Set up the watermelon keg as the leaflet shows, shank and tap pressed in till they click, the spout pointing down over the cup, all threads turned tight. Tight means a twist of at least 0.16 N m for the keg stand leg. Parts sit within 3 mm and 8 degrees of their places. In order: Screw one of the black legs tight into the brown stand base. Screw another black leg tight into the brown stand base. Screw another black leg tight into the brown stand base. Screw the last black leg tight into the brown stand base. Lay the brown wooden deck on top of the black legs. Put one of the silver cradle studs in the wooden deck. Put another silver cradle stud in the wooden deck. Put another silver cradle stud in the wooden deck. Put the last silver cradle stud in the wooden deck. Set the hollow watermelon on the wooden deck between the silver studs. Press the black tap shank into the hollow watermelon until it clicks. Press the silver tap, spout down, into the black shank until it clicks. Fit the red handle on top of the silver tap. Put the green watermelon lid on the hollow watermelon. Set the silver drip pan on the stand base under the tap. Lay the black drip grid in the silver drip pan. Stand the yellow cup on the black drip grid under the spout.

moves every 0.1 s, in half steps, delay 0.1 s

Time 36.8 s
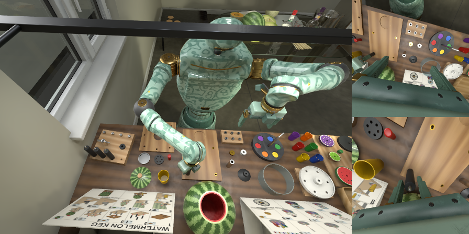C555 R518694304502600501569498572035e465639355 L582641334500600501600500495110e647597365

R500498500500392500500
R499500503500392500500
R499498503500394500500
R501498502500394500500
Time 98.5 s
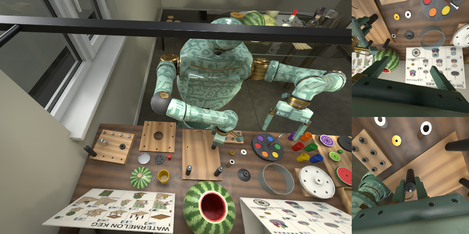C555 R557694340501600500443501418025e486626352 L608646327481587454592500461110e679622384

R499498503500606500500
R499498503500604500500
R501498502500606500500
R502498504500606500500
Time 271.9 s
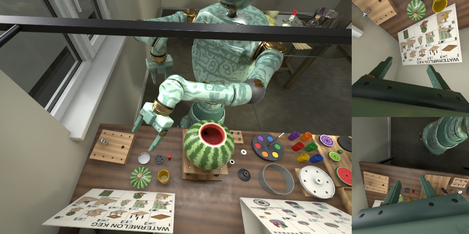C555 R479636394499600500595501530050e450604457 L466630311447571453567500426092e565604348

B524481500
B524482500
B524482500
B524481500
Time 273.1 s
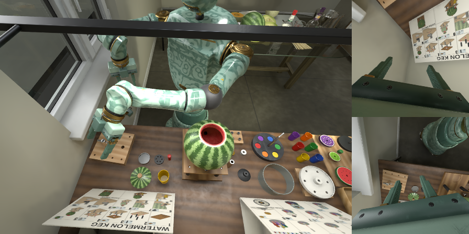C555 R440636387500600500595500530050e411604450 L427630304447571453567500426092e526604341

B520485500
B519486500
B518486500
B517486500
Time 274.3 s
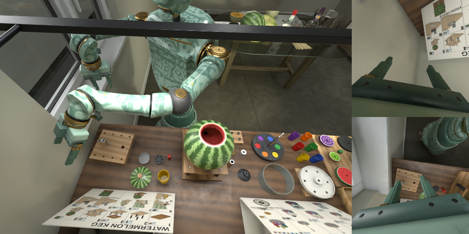C555 R414636383500600500595500530050e386604446 L401630300447571453567500425092e501604336

B509493500
B507494500
B506496500
B505497500
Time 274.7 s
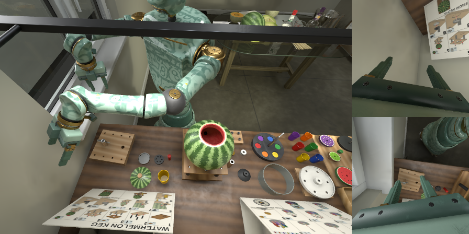C555 R410636382500600500595500530050e382604445 L397630299447571453567500425092e497604336

B503497500
B502498500
hold
hold
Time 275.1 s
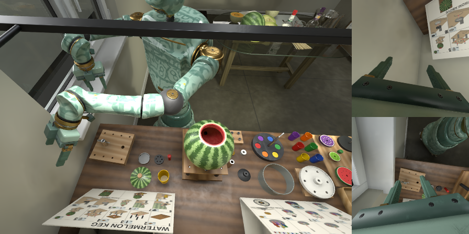C555 R409636382500600500595501530050e380604445 L395630299447571453567500425092e495604335

hold
hold
hold
L501514513501506497460
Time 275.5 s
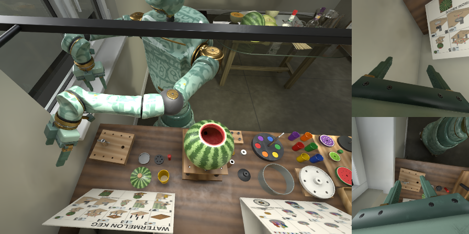C555 R409636382500600500595501530050e380604445 L396630299447571453567500425092e495604335

L503532525503514492460
L502552539503522488460
L504568551504528485500
L504578560505532482500
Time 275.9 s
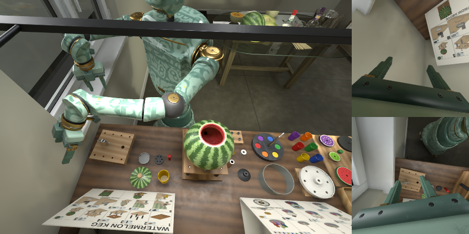C555 R409636382500600500595501530050e380604445 L396641307447576463554497416087e497609334

L506580561506534480460
L506582561506536480488
L506582561507536481500
L507580563507534481500
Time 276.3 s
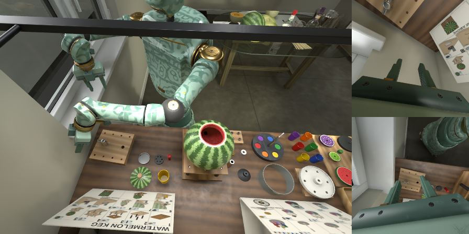C555 R409636382500600500595501530050e380604445 L398660321451585480529494404044e497617334

L507580563506534480500
L506582561506534480500e482528519
L508580560506534480500
L509576558507534481500
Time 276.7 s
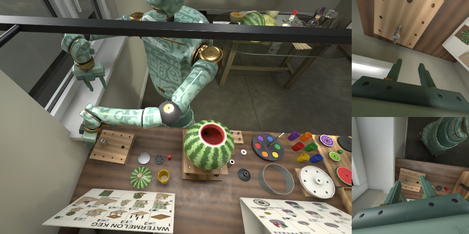C555 R409636382499600500595501530050e380604445 L399676333460591494505495400044e494623337

L509570553506530484500
L508552540503522488500
L505532526502514490500
L504514514
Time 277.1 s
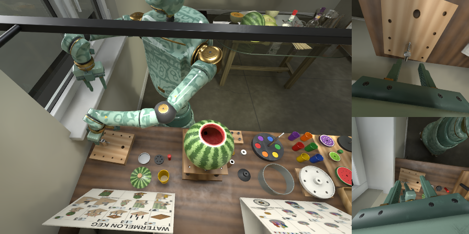C555 R409636382499600500595501530050e380604445 L400690343471596505484500401044e488630344

L502504504500502500500
hold
hold
L499512503
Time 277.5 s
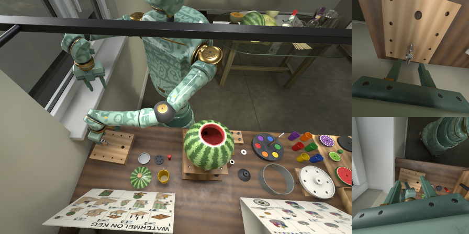C555 R409636382499600500595501530050e380604445 L400691344471596505483500402044e488630344

L496526506501498502500
L497538508502498504500
L498544505502498504500
L500540504
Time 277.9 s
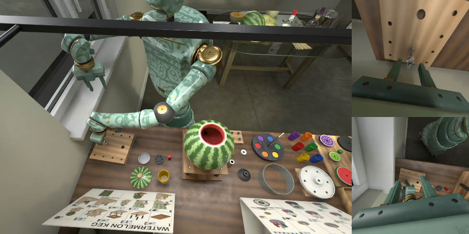C555 R409636382499600500595501530050e380604445 L400699345469595506484501401044e488635346

L501526502
L501512502
L501502502
hold
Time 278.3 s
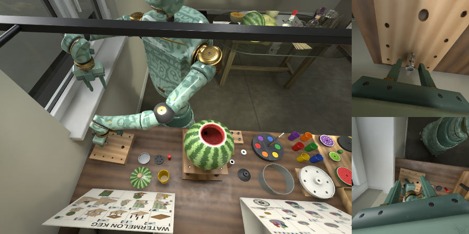C555 R409636382499600500595501530050e380604445 L400702345469595506484501401044e488637347

L500500500
L500500500500500500466
hold
hold
hold
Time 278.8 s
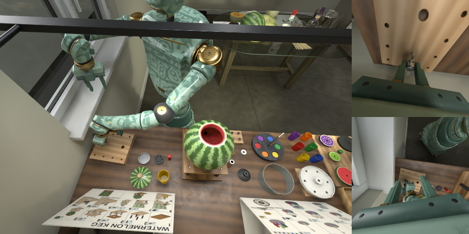C555 R409636382500600500595501530050e380604445 L400703345469595506484501401023e488637347

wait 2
L500480500
L503460501500502500500
L514442507500512500500
L531434514500524500500
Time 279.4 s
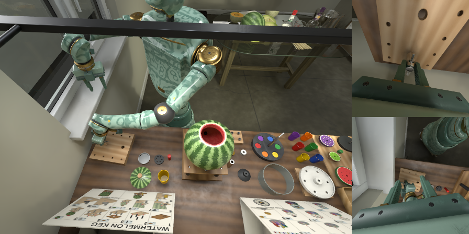C555 R409636382500600500595501530050e380604445 L400697345469595506482501402023e490634344

L549436524502540499500e542472456
L565444531501554497500
L573446534501562497500
L576446535504562498500
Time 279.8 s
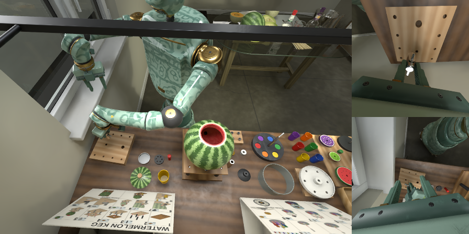C555 R409636382500600500595501530050e380604445 L412684351473595515451500413023e500629335

L576446535504562498500
L576446535501562497500
L578448535501562497500
L578448535501564497500
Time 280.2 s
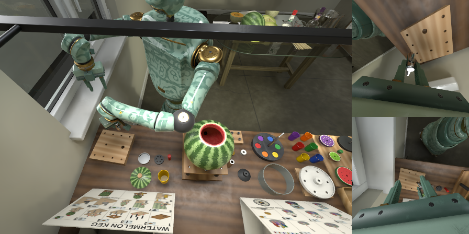C555 R409636382500600500595501530050e380604445 L429672358483595526417500444023e510624329

L577446533501564497500
L577446533501562497500
L574448532501558497500
L568452528501554497500
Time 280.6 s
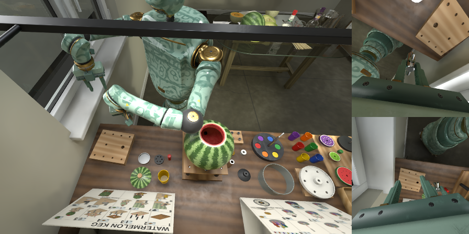C555 R409636382500600500595501530050e380604445 L446660365497595531401501488023e516618326

L552464522501542497500
L534476515501528497500
L517488508502514499500
hold
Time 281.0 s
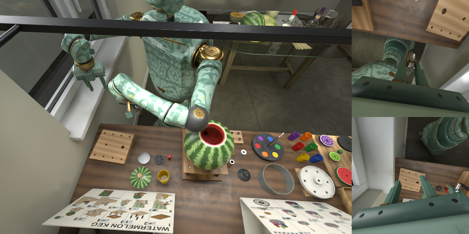C555 R409636382500600500595501530050e380604445 L456653369506595531401501515023e518614325

L503498501500502500500
hold
hold
B499499504
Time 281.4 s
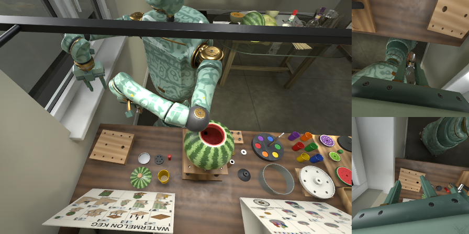C555 R409636382500600500595501530050e380604445 L456653369506595531401501516023e518614325

L500500500 B496498512
B493498521
B490497529
B487495537
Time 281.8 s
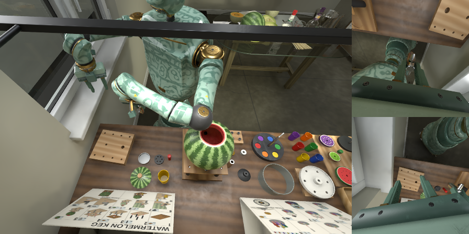C555 R413636380500600500594500534050e382604440 L461653369505595531401502512023e527614329

B484494545
B482493552
B480492559
B478491565
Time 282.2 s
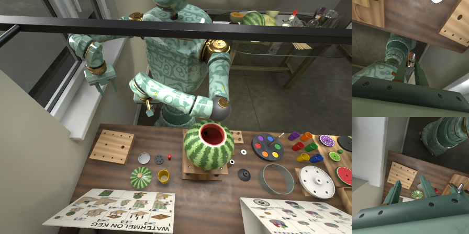C555 R427636375500600500588501548050e388604429 L476653371500595531400501497023e548614342

B477490569
B475490573
B474490576
B473489579
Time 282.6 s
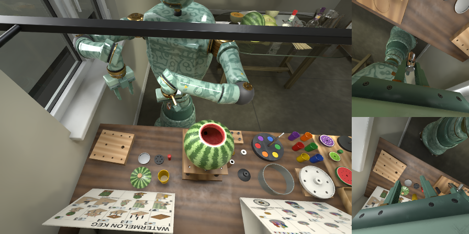C555 R449636371500600500575500566050e399604415 L497654378494595531403501475023e575614366

B473488580
B473488580
B473489580
B473489579
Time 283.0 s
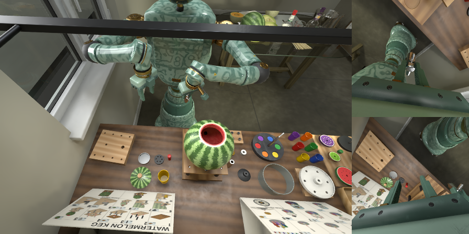C555 R474636373500600500557501582050e415604403 L519653391486595528412501452023e598614399

B474489576
B476490572
B477491568
B478491563
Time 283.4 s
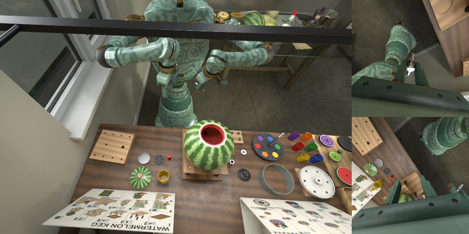C555 R497636380500600499536501593050e432604396 L536653408480595524426501433023e611614433

B480492557
B483493551
B485494544
B488496536
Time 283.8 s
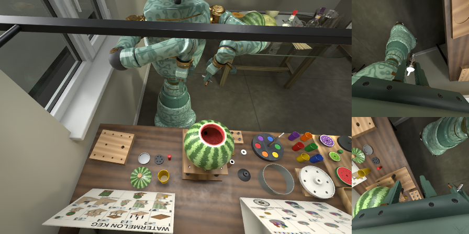C555 R512636388500600499520501598050e444604393 L546653423476595520438501422023e615614458

B491497527
B493498519
B496499511
hold
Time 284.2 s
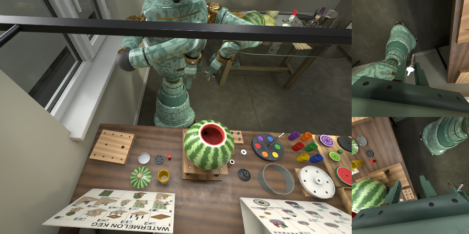C555 R518636393500600499512501599050e449604393 L550653430475595519444501417023e616614468

hold
hold
hold
hold
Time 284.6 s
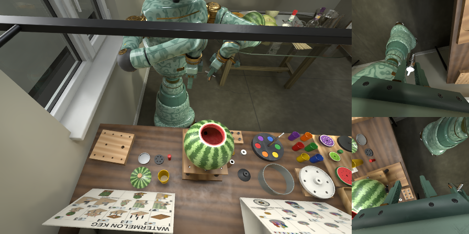C555 R519636393500600499512501599050e449604393 L550653430475595519444501417023e616614468

R502498499501488497540 L499504487492506493500
R502500495503472497540 L498512472484514485500
R502500490504454494540 L495518456474522477500
R504498489503442492512 L494524443466528469500
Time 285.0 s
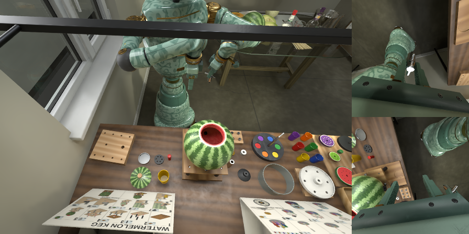C555 R519636392502600501497499600090e448604393 L550655426483598512438499421023e612614464

R504498489505436491500 L492526435460532466500
R504498489505432491500 L492524431457532465500
R503498488505432491500 L491522429457532465500
R503498488505432491500 L490522430455534466500
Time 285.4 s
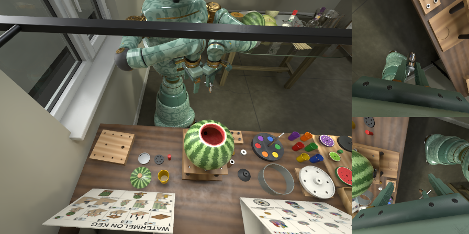C555 R520636389508599507449498586091e447602393 L548661411508598484421497439023e603619457

R504498489507432492500 L487522429453534471500e470566492
R504498489508432494500 L486520427451534474500
R502498490509432496500 L486520427447532481500
R499496489510432498500 L482518429447534485500
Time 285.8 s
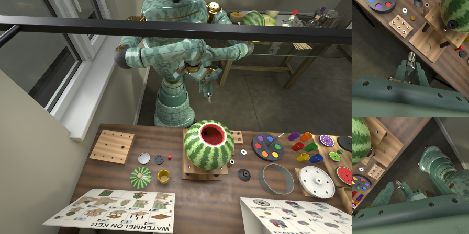C555 R521636387507598517412499548091e448599393 L545667395519583448407497462023e598634457

R499496489511432499500 L481516431445534486500
R499496489511432499500 L481514431444534488500
R499498487511432499500 L480514434447534489500
R498498486511432499500 L480512443451532490500
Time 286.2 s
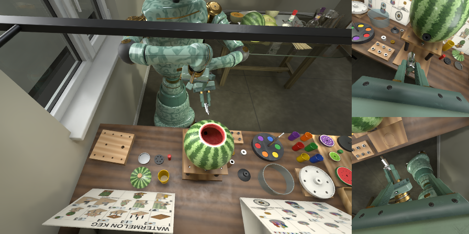C555 R521635384497596526400498498091e456593395 L541670379509554416401496487023e599641461

R496496486510432502500 L483508459461526492500
R496496486509432505500 L488506475473518495500
R498496486508432507500 L495504489488510497500
R497494484508430507500
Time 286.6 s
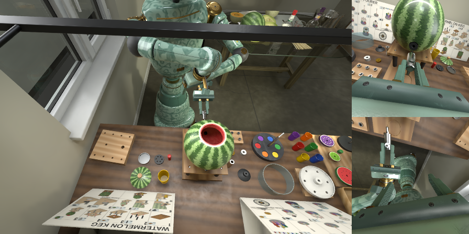C555 R520635381481594528415498448091e468586400 L537672370496531405400501504023e599643462

R496494482508430507500
R495496480507432510500
R496496478505432511500
R500496476504430509500 L500498500
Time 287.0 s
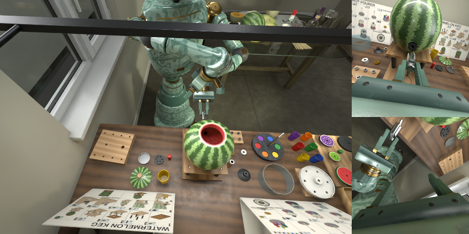C555 R520635377463591518453498412091e480583406 L537673370496531405400501505023e599643462

R503494468504430509500
R503494459503432512500
R506494451499432512500
R510494445496432511500
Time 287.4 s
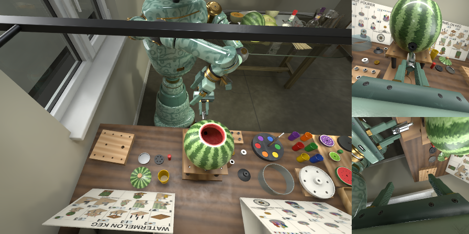C555 R521634368452588497505499400091e486582410 L538673370496531405400501505023e599643462

R512494439496432511500
R513496439496430511500
R515496438496430511500
R518494439495432509500e473498484
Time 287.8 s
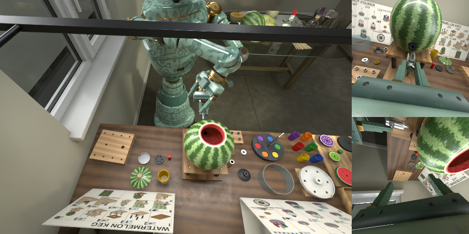C555 R523633357453584472549498413091e487583410 L538673370496531405400501505023e599643462

R518494439494432507500e461496478
R519496441494430505500e451494474
R521496442492430502500
R524496443491430500500
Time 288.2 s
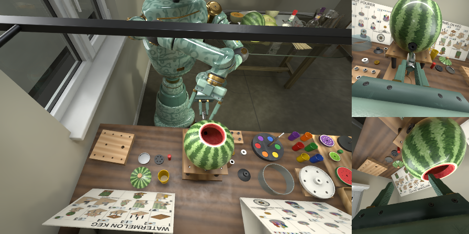C555 R527632341473579445590500455091e477582405 L538673370496531405400501505023e599643462

R523496445491430500500
R524496447489432501500
R523496450491432500500
R523496454493436499500
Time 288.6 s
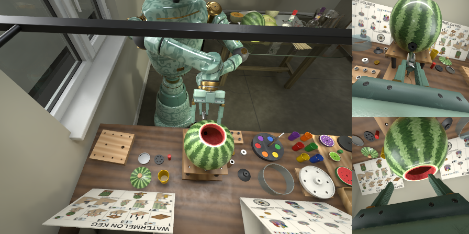C555 R533631329505574433600500506091e465585399 L537673370496531405400501505023e599643462

R517496466492452497500
R510496478494468496500
R505498491497484499500
hold
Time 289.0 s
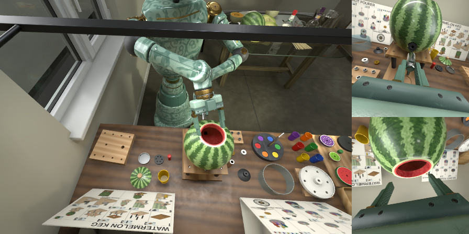C555 R536631321527571434593500538091e460588397 L538673370496531405400501505023e599643462

R501498502
hold
R501500502 L499498498
R508502503 L498494486501498502500
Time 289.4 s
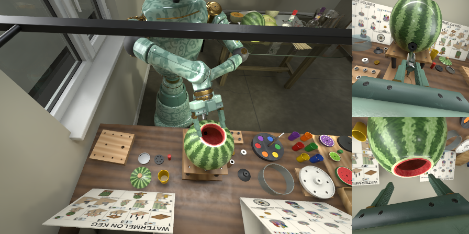C555 R536631322527571434592500538091e460588397 L538673370496531405400501505023e599643462

R518506505500498500500 L496492473
R518510505 L498494472
R512512503 L498496477
R507512501 L498496481
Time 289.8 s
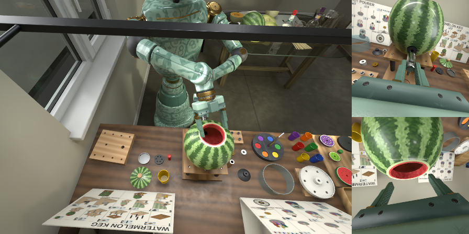C555 R539633322527571435592500539091e463590397 L537672364496531405400500504023e596641459

R503512501 L500498485
R499510503 L498500486
R499508503 L499498487
R498504501 L499498494
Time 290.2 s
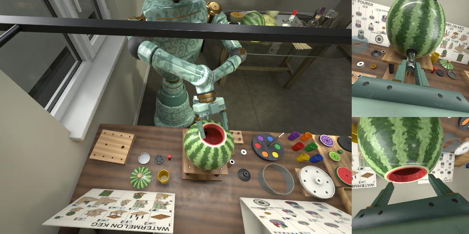C555 R540635322527571435592500539091e463591397 L537672360496531405400500504023e594640457

hold
hold
R500506500
R500512500
R500520500 L500498500
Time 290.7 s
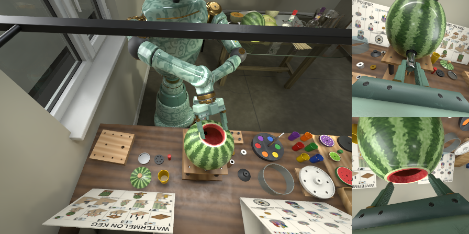C555 R540636322528570434592500539091e463592397 L537672360496531405400500504023e594640457

R499526498
R498532496
R498536496503500505500
R497538497
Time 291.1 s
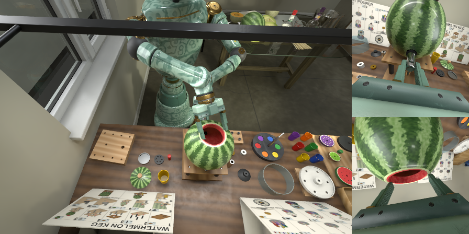C555 R540636322530569434592498539091e462593396 L537672361497532405400500504023e594640457

hold
L498498492
R497538499 L499498487
L500498485
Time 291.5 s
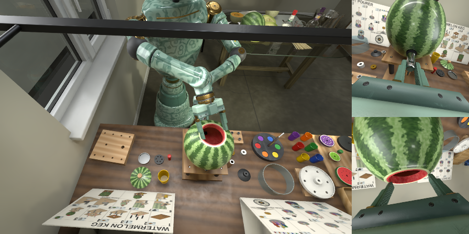C555 R540636322530568433592498539091e462593396 L537672360497532405400500504023e593640457

L500498485
L500498485
L499498483
L500498480498500501500
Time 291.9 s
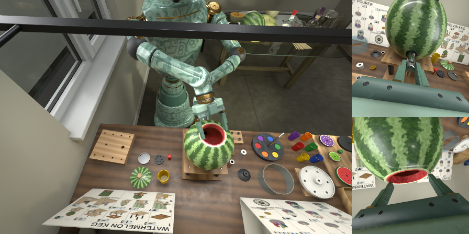C555 R540636322530568433592498539092e462593396 L537672359497532405400500504023e592640456

R498538501
L500498480
L501498482
R499538498 L501498488
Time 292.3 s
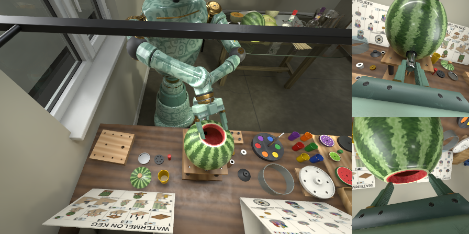C555 R540636322531568433592498540092e461593396 L537672359497532405400500503023e592640456

R498538496 L500498496
L500498500
L499498503
hold
